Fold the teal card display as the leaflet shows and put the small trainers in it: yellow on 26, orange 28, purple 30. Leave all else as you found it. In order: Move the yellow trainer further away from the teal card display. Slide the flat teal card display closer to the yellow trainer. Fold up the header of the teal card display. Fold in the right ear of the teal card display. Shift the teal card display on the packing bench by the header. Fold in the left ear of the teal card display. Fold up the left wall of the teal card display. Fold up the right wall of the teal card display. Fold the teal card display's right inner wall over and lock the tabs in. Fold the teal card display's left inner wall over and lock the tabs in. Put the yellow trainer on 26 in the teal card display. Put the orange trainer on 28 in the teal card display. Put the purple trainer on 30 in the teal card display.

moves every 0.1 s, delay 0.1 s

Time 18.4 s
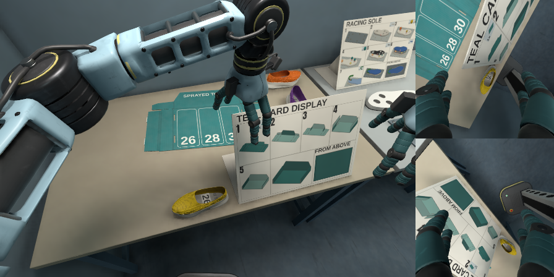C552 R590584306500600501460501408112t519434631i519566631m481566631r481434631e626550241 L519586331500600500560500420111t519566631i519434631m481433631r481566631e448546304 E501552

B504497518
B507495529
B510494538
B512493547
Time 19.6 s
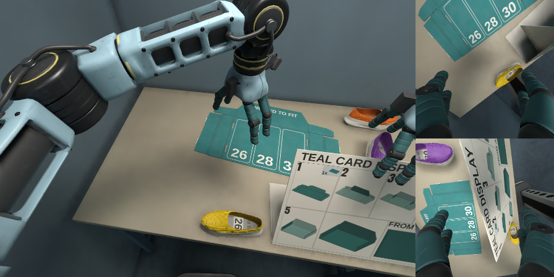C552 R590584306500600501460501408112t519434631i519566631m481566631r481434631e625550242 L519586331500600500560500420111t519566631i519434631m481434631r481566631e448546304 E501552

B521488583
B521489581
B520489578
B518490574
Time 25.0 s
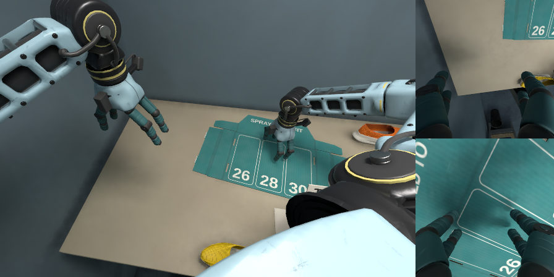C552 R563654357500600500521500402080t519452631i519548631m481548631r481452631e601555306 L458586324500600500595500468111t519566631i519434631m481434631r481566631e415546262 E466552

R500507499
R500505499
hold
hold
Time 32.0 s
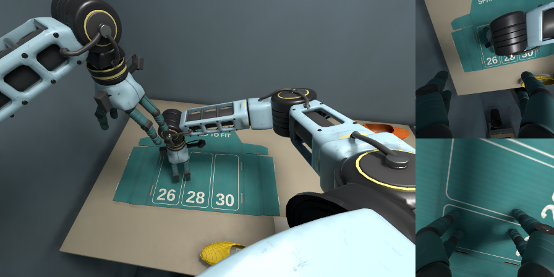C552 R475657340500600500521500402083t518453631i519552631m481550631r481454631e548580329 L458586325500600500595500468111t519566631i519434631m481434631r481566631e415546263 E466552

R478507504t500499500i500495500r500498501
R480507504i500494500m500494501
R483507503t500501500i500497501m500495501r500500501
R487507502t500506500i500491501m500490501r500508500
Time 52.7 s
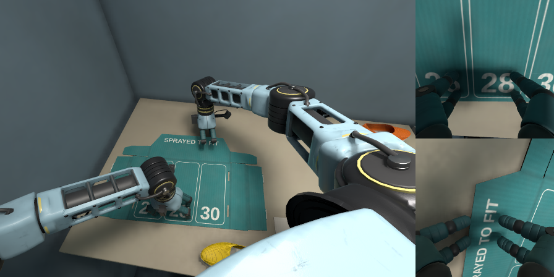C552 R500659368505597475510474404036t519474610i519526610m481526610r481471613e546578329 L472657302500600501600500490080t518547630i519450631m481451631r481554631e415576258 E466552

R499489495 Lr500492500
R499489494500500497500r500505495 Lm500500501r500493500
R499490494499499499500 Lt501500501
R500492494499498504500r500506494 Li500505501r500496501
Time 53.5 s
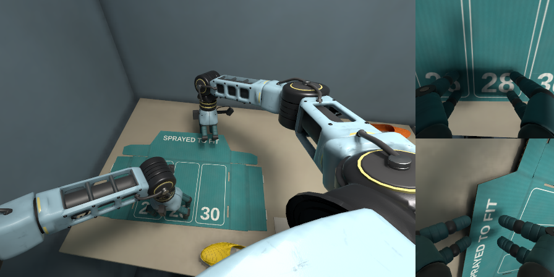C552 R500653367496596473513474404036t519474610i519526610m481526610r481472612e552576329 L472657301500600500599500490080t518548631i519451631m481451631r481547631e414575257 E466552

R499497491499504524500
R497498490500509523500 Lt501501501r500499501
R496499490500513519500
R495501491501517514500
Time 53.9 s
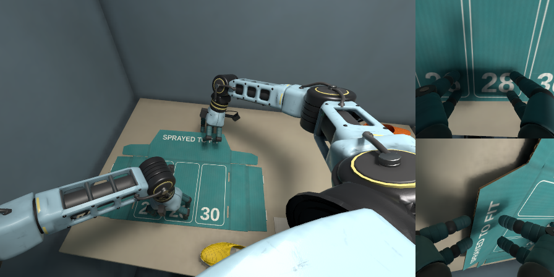C552 R499652366468592475513478403036t519474610i519526610m481526610r481474610e564577327 L472657301500600500599500490078t518548632i519453631m481452631r481547631e414575257 E466552

R495501491500519510500 Lt501501500
R494502491500521508500 Lm500500501r500500501
R494502491500521507500 Lr500500501
R493502491500520506500r500503496 Li500502501r500501500
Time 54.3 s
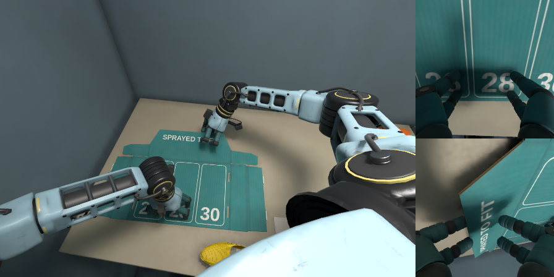C552 R498652365453587486492480402036t519474610i519526610m481526610r481475609e574577323 L471657301501600500599499489078t518548632i519453631m481452631r481547632e414576257 E466552

R493501492499519504500t500500501r500503497
R494499496497518500500
R494497499494517495500r500502498 Lt501501500i500501501
R495495499492514491500t500501499 L498511499m500501501
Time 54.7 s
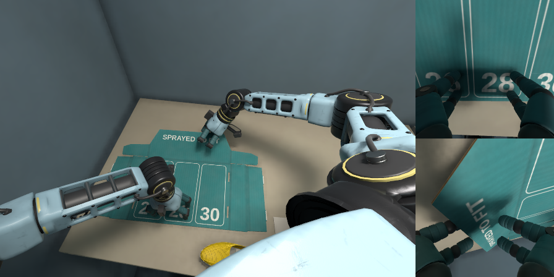C552 R496651365448585497470478407038t519472612i519526610m481526610r481475609e578576321 L471657302500600500599500489078t519548632i519453631m481452631r481547631e414575258 E466552

R495493498490511487500r500501499 Lr500502500
R496491496489506484500t500502498r500499501
R496489493489500481500t500502498r500497503 Lt501501499
R498489489490493478500t500502498e469493515 Li500500501m500501500r500502500
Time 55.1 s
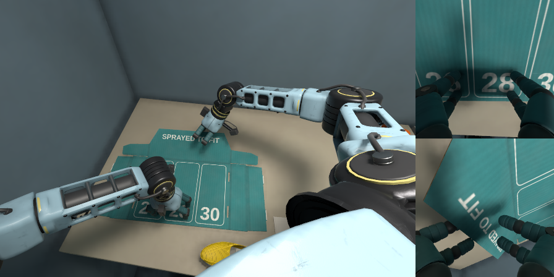C552 R495649365460591491456473414037t519473612i519526610m481526610r481476608e574575324 L471657302500600500599500489078t519548631i519453631m481452632r481547631e414575258 E466552

R498488484491488478500e468493514 Li500499500
R499487480494484482500t500502498 Lr500503500
R500486476497482488500r500499501 Lt499499500
R502487473498481492500
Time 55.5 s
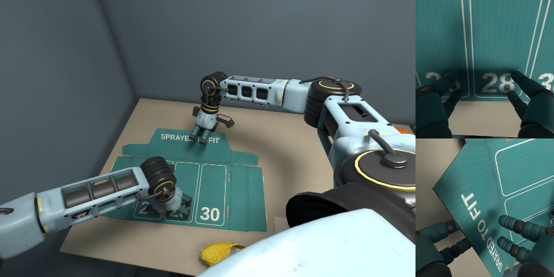C552 R496646359483596478463474411037t519473611i519526610m481526610r481474610e565574328 L472657302500600500599500489079t520549630i519454631m481452631r481547631e415576258 E466552

R503488472500481494500 Lt499499501r500503501
R504490469503481495500 Lt499499501i500498501
R505492467506483496500
R506494465508488497500 Lt499498501i500497501
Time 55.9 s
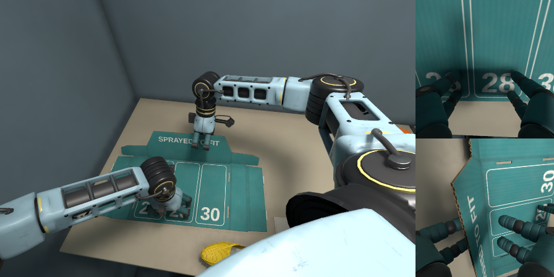C552 R497642350495597478483477404036t519474610i519526610m481526610r481474611e566572329 L472657302500600500599500490079t519549631i519454631m481452631r481547631e415576258 E466552

R506497466510493498500
R506500467510497498500
R505504469511499499500 Lt500498500i500496500
R503509468511500499500 Lr500504500
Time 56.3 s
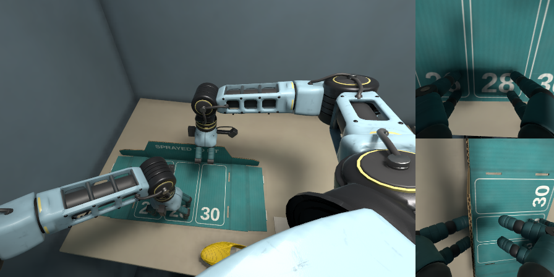C552 R499641339499599490491490401036t519474610i519526610m481526610r481473611e571570327 L472657302500600501599500490079t518548631i519453631m481452631r481547631e415576258 E466552

R501514467510501499500t500500501 Lr500504501
R500516467r500501499 Li500496500
R500516472 Lr500505500
R499511482500500500500 Li500495500r500505500
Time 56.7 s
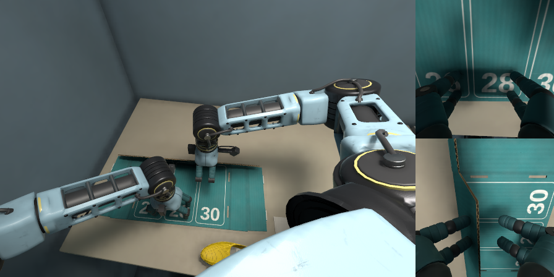C552 R500645328500600500490500400036t519474611i519526610m481526610r481473611e573572326 L472657302500600500599500490078t518548631i519453631m481452631r481547631e415576258 E466552

R500506491
hold
Lr500506500
R499501499 Li500494500
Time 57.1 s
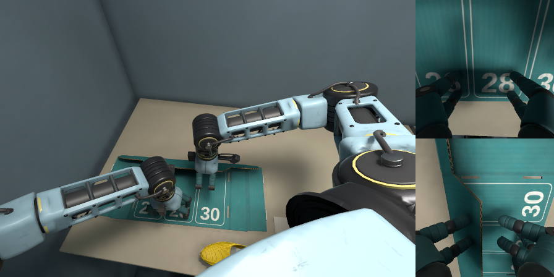C552 R500647325500600500490500400036t519474611i519526610m481526610r481473611e573573325 L472657302500600500599500490078t518548631i519453631m481452631r481547631e415576258 E466552

hold
R497501499t500500499 L496511498500499500500 B500499499
R494501499500499500500r500501499 L494511498500498500500 B499498496
R491501499 L491511497i500493500 B498497494
R488501499500498500500 L489511496500497500500t501500500r500507500 B498497491
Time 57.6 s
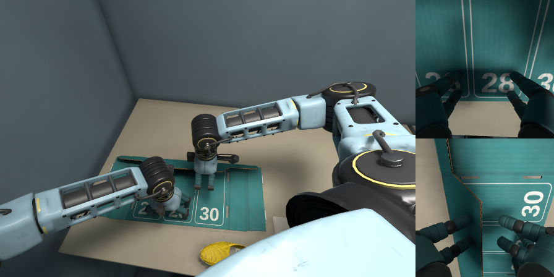C552 R499647325500600500491500400036t519474610i519526610m481526610r481473611e572574326 L471657302500600500600500490078t518547631i519453631m481451631r481547631e414576258 E466552

R485501498500497500500 L486511495500497500500t500501500m500502500 B498495489
R481501498500497500500 L483511494500496500500i500493500 B497494487
R479501498500496500500 L481511493500496500500r500508500 B497493485
R476501497499496500500 L479511492500496500500m500503501 B496493483
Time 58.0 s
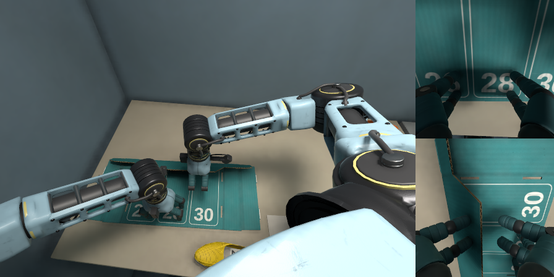C552 R493647325500600501494501400036t519474610i519526610m481526610r481474610e568575327 L466657300500600500600500494079t519548631i519452631m481451631r481546631e411575256 E466552

R473501496499496500500 L477511491500495500500r500509500 B496492481
R471501495500496500500t500499501 L475511491500495500500 B495491480
R470501494500495500500 L474511489500494500500r500511500 B495490479
R468501494500494500500e468504503 L473511489500494500500r500511499 B495490478
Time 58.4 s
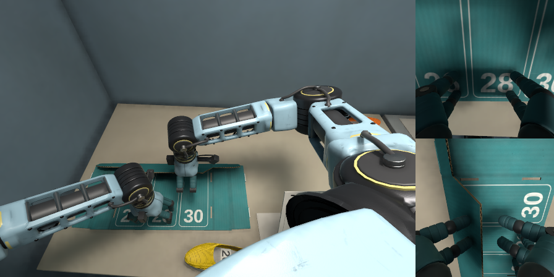C552 R484647323500600500499500400036t519474610i519526610m481526610r481474610e558578329 L458657298501600500600499499080t518548631i519451631m481451631r481545631e404574251 E466552

R467501493500494500500e466503502 L472511488500494500500m500504501r500512499 B495490476
R465501492500494500500 L471511487500494501500r500513499 B495490476
R465501492500495500500r500500501 L471511486500494500500i500496500 B495489476
R465501491500494501500 L471511486500494500500m500506501r500511499 B495489475
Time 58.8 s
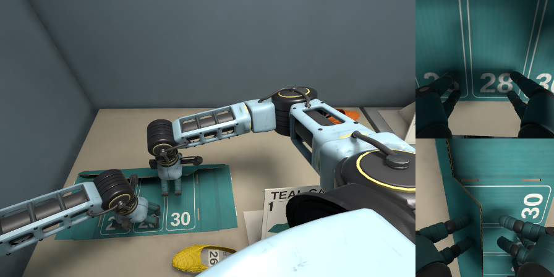C552 R472647321501600500506500400037t519473611i519526610m481526610r481474610e547579330 L448657294500600500600500506082t518548631i519450631m481450631r481548631e397573245 E466552

R465501491500494501500r500499501 L471511485500494500500i500498500m500506500 B494489475
R465501490500494501500 L471510485500494500500r500504499 B494489476
R466501489500495500500 L472510485500495500500i500501500r500495500 B495490477
R467501489500495500500 L474510485499495500500m500508501r500492501 B495490477
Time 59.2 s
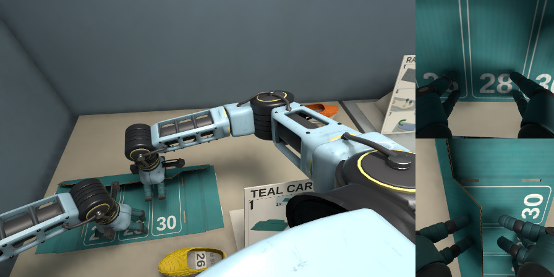C552 R460647318500600500513500401037t519473611i519526610m481526610r481474611e535581328 L438657289500600501599500513083t518548631i519448631m481449630r481557630e391571238 E466552

R469501489500495500500 L475510485499495500500r500491501 B495491478
R471501489500495501500 L476510486499495500500i500502500m500509501 B495491480
R473501490500495501500 L478510486499496500500i500503500r500493500 B496492481
R475501490500495500500 L480510487499496500500t501501501m500510502r500492501 B496492483
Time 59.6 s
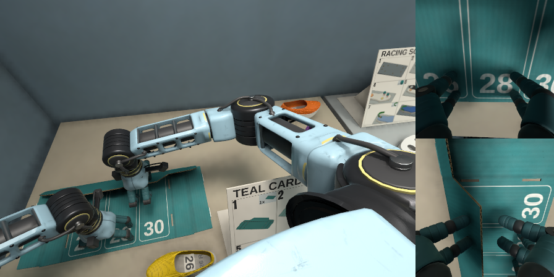C552 R450647314500600501519501402037t519473611i519526610m481526610r481473611e524581325 L429657284500600501598500519083t518548631i519449631m481450630r481553631e386569230 E466552

R478501491500496500500 L482510488499496500500i500504501 B497493484
R480501491500497500500 L484510489i500504501m500510502r500493501 B497494486
R483501493500497500500 L487510491500497500500i500504501 B497495488
R486500494t500501499 L489510493t502500501i500504501m500510502r500494501 B498496491
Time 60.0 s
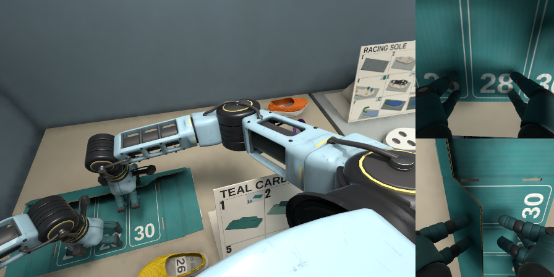C552 R442647311500600501523500403037t519473611i519526610m481526610r481473611e517581322 L423657279500600500597500524082t518549631i519450631m481451631r481549631e383568224 E466552

R490500495500498500500 L492510494500498500500i500505501m500510502 B499497494
R493501497 L494510496r500493500 B499498496
R495501499 Lt501499500
Lt501498500m500510501
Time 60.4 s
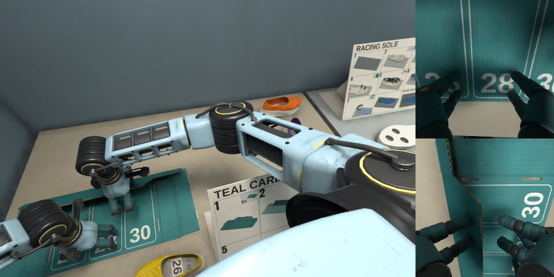C552 R439647309501600501525500403036t519474610i519526610m481526610r481473611e513581320 L421657278500600501597500525082t519550632i519451631m481452631r481547631e382567221 E466552

L499511499t501497500i500504500
R499501499 Lr500496501
Rr500501499 Lt501496500i500504500r500496501
Rt500499500 Lr500496501
Rt500499501 Lt501495500
Lm500508501r500496501
Lt500495501m500508502
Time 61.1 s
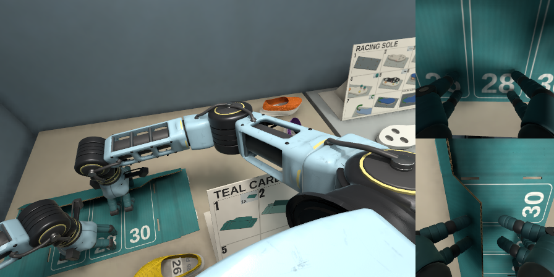C552 R439647309500600501525501403036t519474611i519526610m481526610r481474611e513581319 L420657278500600500597500525080t520549631i519452631m481453631r481547631e382567221 E466552

Lr500497502
Lt499496501
Lt499496501
hold
L500500500500500500500i500502501r500498501 E505500
Lm500507502 E526500
R500500500 L500501500t499497500i500500501m500507501 E558500
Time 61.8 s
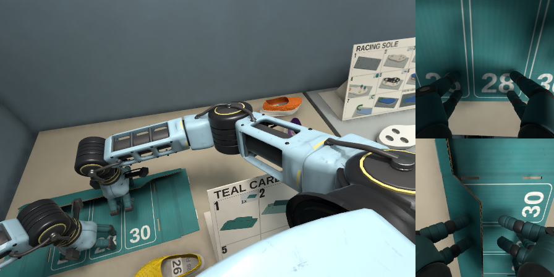C552 R439647309500600501525501403036t519473611i519526610m481526610r481474611e513581319 L421657278500600500597500525077t519547631i519454631m481453632r481547632e382567222 E467552

Lt499498500i500498500m500505500 E592500
Lt499499500m500504500r500499500 E616500
R501500499r500500501 Lt500501500m500503500r500500499 E623500
Lm500502500 E611500
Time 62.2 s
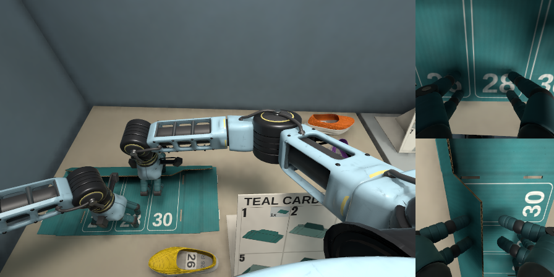C552 R466647323501600500494500400037t519473611i519526610m481526610r481474610e541581310 L439657299500600499600500494075t518545632i519454632m481455632r481546632e386567257 E485552

Lt500502499i500499499 E582500
Lt500502500m500500499r500502500
L501501499t501503500r500502500
Lm500499500
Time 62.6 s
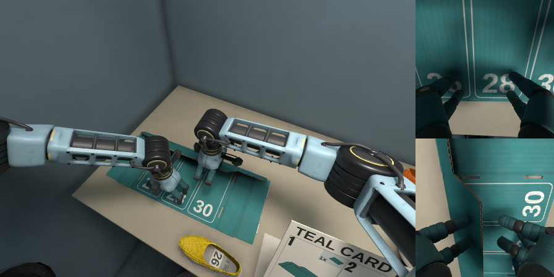C552 R505647329501600500456500410037t519473611i519526610m481526610r481474611e568581287 L471657317500600500590500456077t518546631i519453631m481455632r481546631e405567299 E507552

Rt500501499 Lm500498500
hold
Lm500497500
hold
R504496507 L500503499m500497500
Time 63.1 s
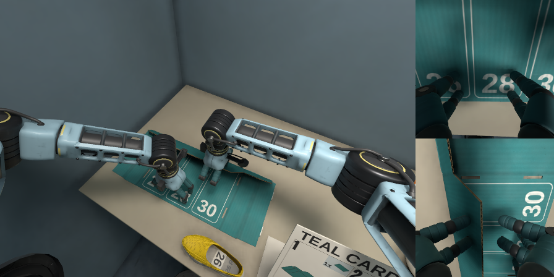C552 R507647329501600500454500411036t519474610i519526610m481526610r481474611e570581286 L473657317500600500589500454079t519548631i519452631m481455631r481548631e407567301 E509552

R513486524 L500508499m500496500
R522480541 L500511499
R527483551 Lm500495500
R526483550 Lt499502499
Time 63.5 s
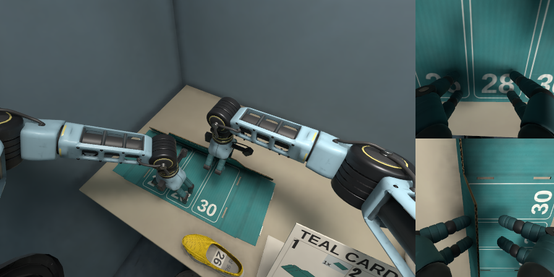C552 R512643338501600500454500411036t519474610i519526610m481526610r481474611e569578288 L473657318500600500589500454078t519547631i519452631m481454631r481547631e407568302 E509552

R520476541
R514470528501497500500 Lr500502500
R508472514501491500500 Lt500502500i500500501m500495500
R506479505501485500500
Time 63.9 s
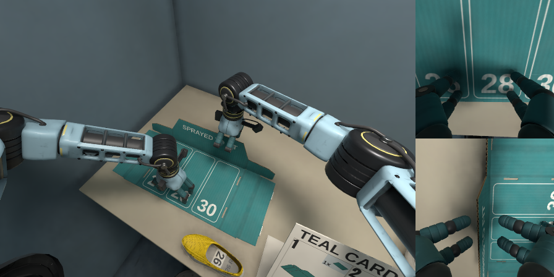C552 R519635351500600500456500410036t519474610i519526610m481526610r481474611e564572291 L473657318500600499589500454080t518549630i519452630m481453631r481547631e407568302 E509552

R505484499500480499500 Lr500503500
R506486497500477499500 Lr500503501
R508487495500476500500 Lt500500501
R511489494500474500500 Lr500504501
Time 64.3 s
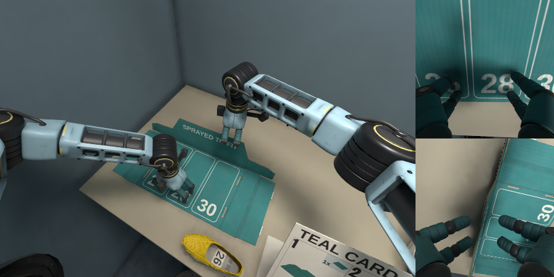C552 R521629351501600500478501402036t519474610i519526610m481526610r481474611e567569291 L473657318500600500589500454081t518549631i519452631m481453631r481547631e407568302 E509552

R513490493499472500500 Lm500494501
R515492491499469500500
R517494490499466500500 Lr500505500
R518496490499463500500 Lm500494500
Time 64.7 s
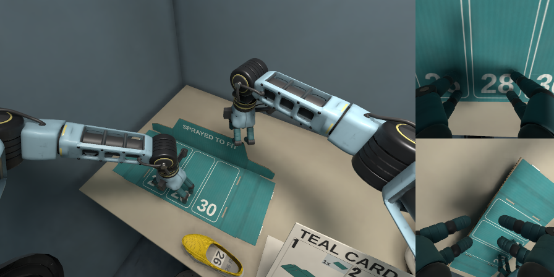C552 R525625348500600501513501401036t519474610i519526610m481526610r481474611e574567291 L473657318500600500589500454081t518549631i519452631m481453631r481546631e407568302 E509552

R519498489499461500500 Lt501499500
R520500489499459500500 Lr500506500
R521502488499458499500 Li500501501
R520504488499456499500
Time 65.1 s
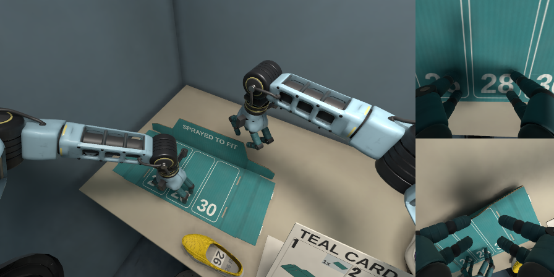C552 R532624344500600501557500418036t519474610i519526610m481526610r481474611e582566288 L473657318500600500589500454081t519549631i519451631m481452631r481546631e407568302 E509552

R520507488499455500500 Lr500507500
R519510489499454500500 Lt500499500
R519513490499455500500 Li500501500m500494499
R517515490499455500500 Lr500508500
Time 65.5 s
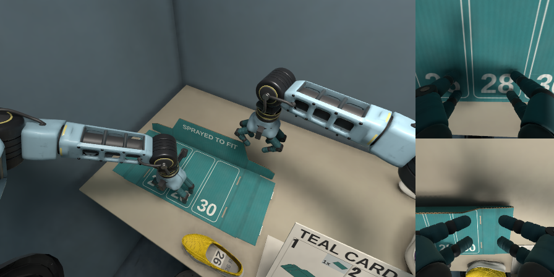C552 R539627340500600500591500459036t519474610i519526610m481526610r481474611e590566285 L473657318500600500589500454080t519549631i519452631m481452631r481546631e407568302 E509552

R515516491499457500500
R513517492499458500500 Lm500501500r500508500
R511518494500460500500 Lt500498500m500504500
R510519495500463500500 Li500500501
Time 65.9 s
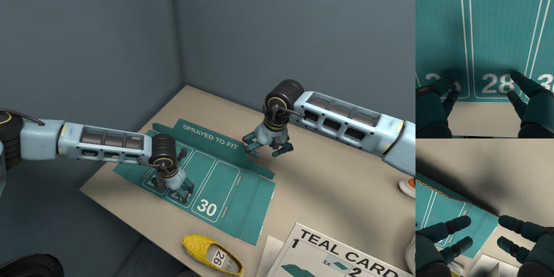C552 R544632336500600500599500510036t519474610i519526610m481526610r481474611e595567281 L473657318500600500589500454079t519549631i519453631m481447631r481548631e407568302 E509552

R508519496500465500500 Lm500504500
R506519496500468500500
R505518497500471500500
R504518498500473500500 Lm500502501
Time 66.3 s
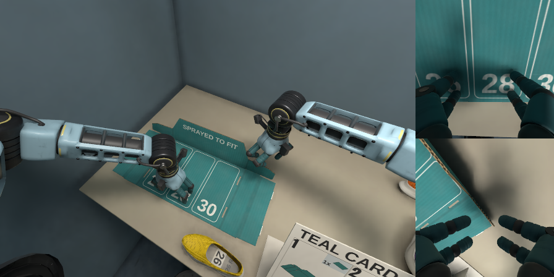C552 R547639335500600500587500550036t519474610i519526610m481526610r481474611e597569279 L473657318500600500589500454078t519548631i519453631m481451631r481548631e407568302 E509552

R503517499500475500500 Lt499499501i500499502
R502517499500477500500 Lm500502501
R500516499500479500500
R500520500500483500500 Lm500503500
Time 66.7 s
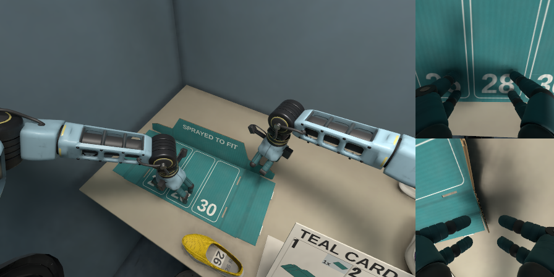C552 R548645334500600500568500573036t519474610i519526610m481526610r481474611e597571279 L473657318500600500589500454078t518547631i519453631m481451631r481550631e407568302 E509552

R499530500500489500500 Li500499501
R496534495500499500500 Lt500501500
R491529486500510500500 Lr500504499
R486517479500519500500 Lr500503500
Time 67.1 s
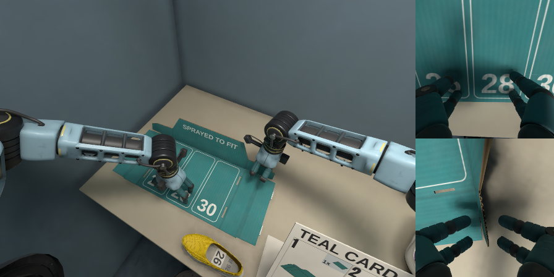C552 R547655333500600500560500580036t519474610i519526610m481526610r481474611e595574279 L473657318500600501589500454078t518547631i519452632m481452631r481551631e407568302 E509552

R482506478500523500500 Li500498500r500502499
R480498481500525500500
R479496485500524500500 Lr500501500
R479495488500524500500 Lm500501501r500499500
